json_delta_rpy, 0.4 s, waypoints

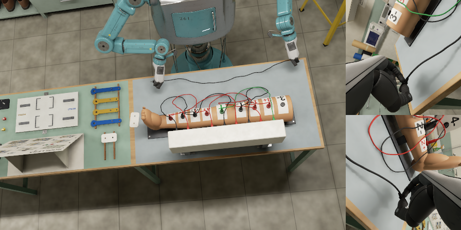R 282 -244 57, -3 -44 -90, 100 -1 -3, 1, tips 17 35 106, 18 58 108, 6 44 65. L 261 479 58, 6 31 -95, -99 -8 -9, 2, tips 18 -34 106, 19 -57 107, 7 -45 65. Base. Camera 1070 14 1808, -32 -10 -94, 8 99 -13

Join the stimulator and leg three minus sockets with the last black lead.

{"right": {"position": {"x": 75.9, "y": 64.1, "z": 76.8}, "rotation": {"roll": 1.1, "pitch": 0.2, "yaw": 25.1}, "grip": 0.00, "thumb": {"thumb_x": 0.4, "thumb_y": 2.8, "thumb_z": -1.1}, "index": {"index_x": 1.0, "index_y": -2.8, "index_z": -1.4}, "middle": {"middle_x": 0.0, "middle_y": -0.2, "middle_z": -0.2}}, "left": {"position": {"x": 47.0, "y": -24.1, "z": 57.0}, "rotation": {"roll": -22.4, "pitch": -9.5, "yaw": 12.8}, "grip": 0.00, "thumb": {"thumb_x": 0.1, "thumb_y": -2.2, "thumb_z": -1.1}, "index": {"index_x": 0.5, "index_y": 2.9, "index_z": -1.6}, "middle": {"middle_x": 0.0, "middle_y": -0.1, "middle_z": -0.2}}}
